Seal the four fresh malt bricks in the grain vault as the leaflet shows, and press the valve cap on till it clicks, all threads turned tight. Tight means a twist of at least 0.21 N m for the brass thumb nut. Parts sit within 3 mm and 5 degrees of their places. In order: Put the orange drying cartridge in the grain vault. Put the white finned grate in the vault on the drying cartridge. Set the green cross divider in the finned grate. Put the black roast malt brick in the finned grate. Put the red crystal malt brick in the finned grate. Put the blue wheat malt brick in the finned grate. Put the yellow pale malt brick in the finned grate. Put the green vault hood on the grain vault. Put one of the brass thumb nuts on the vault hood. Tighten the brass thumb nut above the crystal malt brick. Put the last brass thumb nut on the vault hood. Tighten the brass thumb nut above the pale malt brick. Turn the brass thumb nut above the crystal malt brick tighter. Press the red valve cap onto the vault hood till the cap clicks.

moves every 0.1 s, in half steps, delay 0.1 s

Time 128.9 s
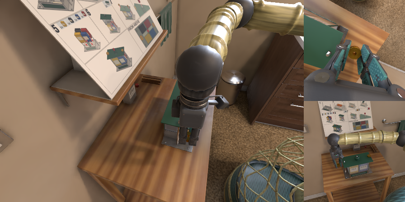C546 R519598310501600499483500401027e581549412

R487478553502456502500
R491488549500460500500
R493496545500464500500
R494504534500472500500
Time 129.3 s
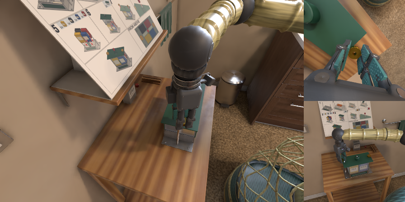C546 R517594319501600500512500401027e585547418

R495506522500482500500
R499504512500492500500
R500500504
hold
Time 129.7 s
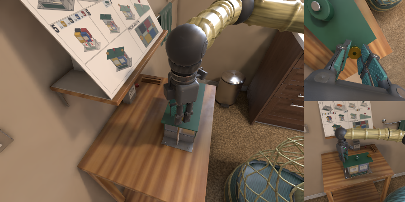C546 R516595325501600500527499404027e586548422

hold
R500500498
R500504500
R502508500502500500500
R502510500
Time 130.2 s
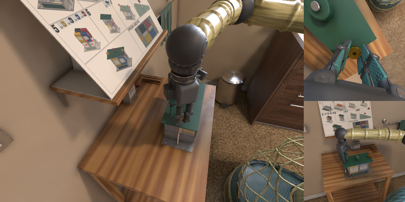C546 R516596325501600500526500404027e586548422

R502510498
R502510500
R500510500
R500510500
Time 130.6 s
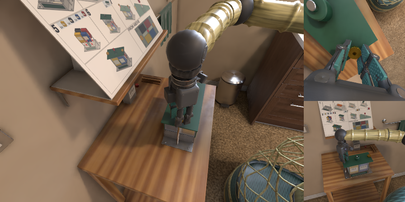C546 R516598325501600501526500404027e586549422

R500514500
R500512500
hold
R502498500
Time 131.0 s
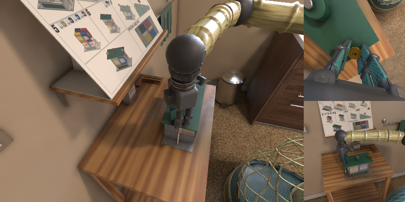C546 R516600325501600501526500404027e586550422

hold
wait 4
R502498500500516500490
R502498500500536500500
R502498500500556500500
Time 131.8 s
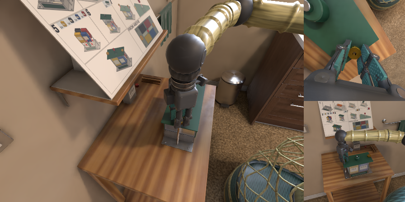C546 R516600325501600500518500402027e586549422

R502498500502574500500
R502498500502590500500e500498500
R502498500502598500500
R502498500502602500500
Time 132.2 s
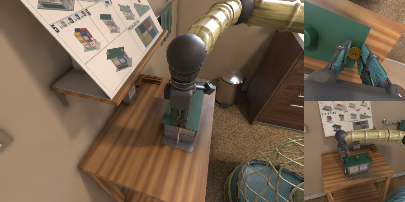C546 R516600325501600500470501405026e587548422

R502500500502604500500
R502498500502604498500
R502498500502604498500e498492494
R502498498502604498500
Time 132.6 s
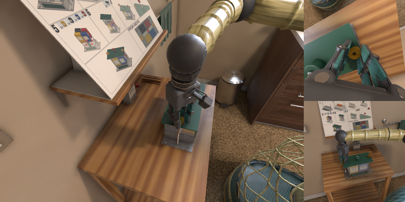C546 R516600325501600500407501462026e587545422

R502498498502604498500
R502498498500604498500e500490498
R500500498500604498500
R500500498500602498500
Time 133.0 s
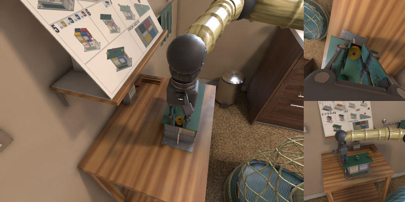C546 R516600325501600501408500539026e587544422

R500500498500602498500e502490500
R500500498500604500500
R500500498500604500500
R500500498500604500500e502488500
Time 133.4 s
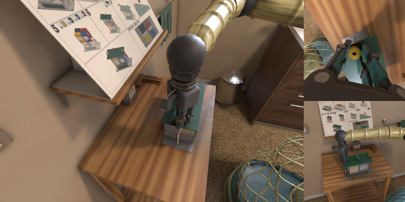C546 R516600325501600501453500588026e587540421

R500500498502602500500
R500500500500604498500
R500500500500604500500e502488500
R500500498502604500500
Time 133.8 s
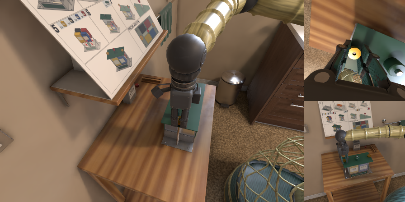C546 R516600325501600500538500593026e588537421

R500500498502604498500
R500500498502602498500
R500500498502602498500e502480494
R500500500502602498500
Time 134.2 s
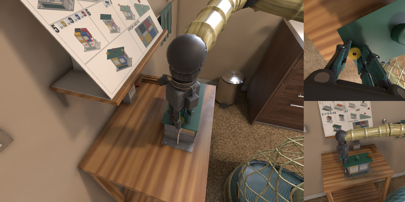C546 R516600325501600500592500539026e588533421

R500500500502584498500
R502500500502562498500e500488494
R502500500502536498500
hold
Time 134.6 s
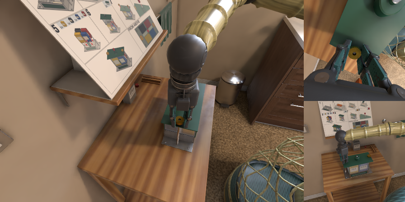C546 R516600325500600500599500484026e589529420

hold
R502500500500494498510
R502500500500486498500
R502500500500466500500
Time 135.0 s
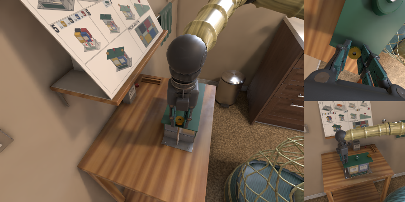C546 R516600325501600500599500483027e589529420

R500498500500444500500
R498498500500420500500
R498500498500404500500e496526504
R500500500500398500500
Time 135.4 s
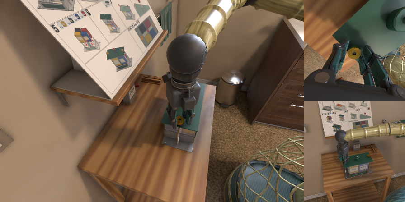C546 R516600325501600501595499532037e589531420

R500502500500398500500
R500498500500398502500
R502500500500398500500e498520504
R502500500500398500500
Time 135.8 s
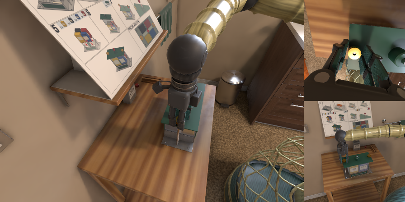C546 R516600325500600501545499589037e588535421

R500502500500398500500
R500500500500398500500
R500500498500398500500e498518502
R500500500500398500500
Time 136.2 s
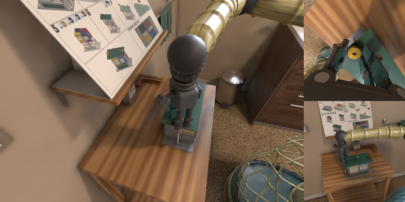C546 R516600325500600501470499595037e588539421

R500500500500398500500
R500498500498398502500e498516502
R500498498498398500500
R500502500500398500500
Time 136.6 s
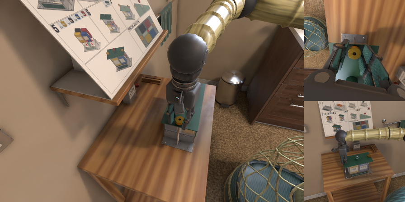C546 R516600325500600500412500548037e587542422

R500500500500398500500e498516500
R500498498500398500500
R500500500500398502500
R500502500500398502500
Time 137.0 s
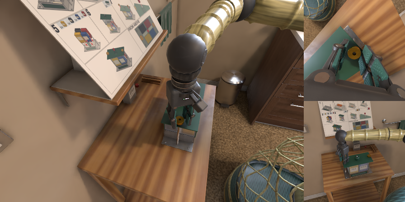C546 R516600325500600500404500473037e587545422

R500500500500396500500e500514502
R500500500500398500500
R500500500500398500500
R502498498500398500500
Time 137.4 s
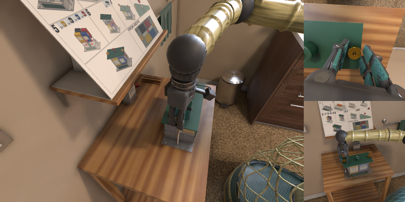C546 R516600325500600500450500413037e587548422

R502498498500398500500e498510498
R500500500500398500500
R498502500500400500500
R500500500500418502500
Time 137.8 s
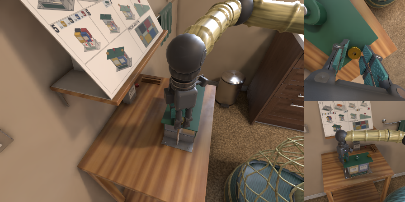C546 R516600325501600500525500403037e587549422

R502500500500442502500
R500500500500468500500
R500500500
hold
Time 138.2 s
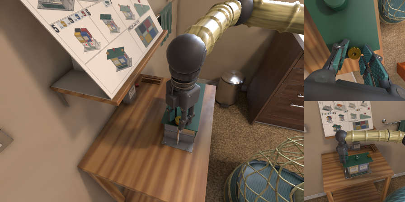C546 R516600325501600500559499419037e587549422

hold
R500500500500502500482
R500500500500506500500e498506498
R500500500500514500500e498506498
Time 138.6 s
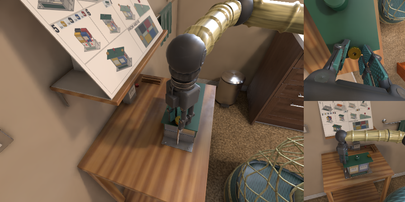C546 R516600325501600500558499418027e587549422

R500500500500526500500
R500500500500548500500
R500500500500570500500
R500500500502588500500e502496502
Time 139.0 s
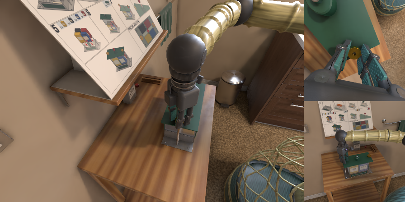C546 R516600325501600500533500406027e587549422

R500500500502598498500
R500500500500602498500
R500500500502604500500e502492502
R500500500502604500500
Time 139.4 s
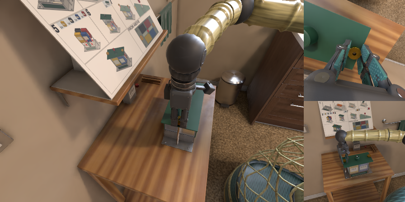C546 R516600325501600500461500408027e587548422

R500500500500604498500
R500500500502604498500
R500500500502602498500e500492498
R500500500502602498500
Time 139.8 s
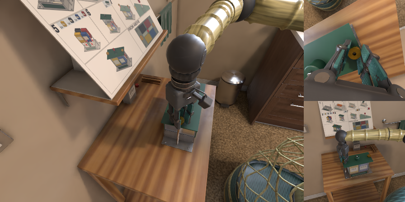C546 R516600325501600500407501462027e587545422

R500500500502604498500
R500500500502604498500e500490498
R500500500502604498500
R500500500500602498500
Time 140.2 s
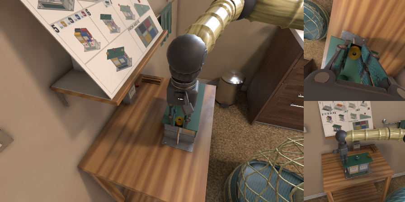C546 R516600325500600500408500538027e587544422

R500500500500602498500
R500500500500604498500e502490500
R500500500500604498500
R500500500500604498500
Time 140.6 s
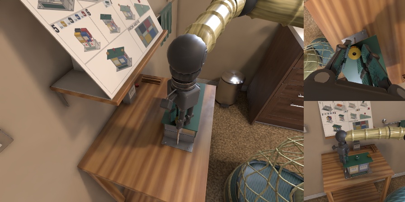C546 R516600325500600500452500588027e588540422

R500500500500602498500e500486496
R500500500500604498500
R500500500500604498500
R500500498500602498500e502482496
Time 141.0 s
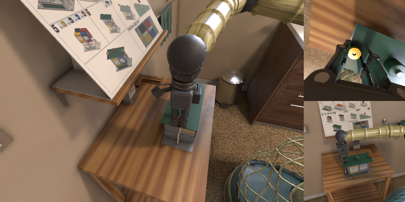C546 R516600325500600500538500593027e588537421

R500500498500602498500
R500500498500604498500e502482496
R500500498500604498500
R500500498502602498500
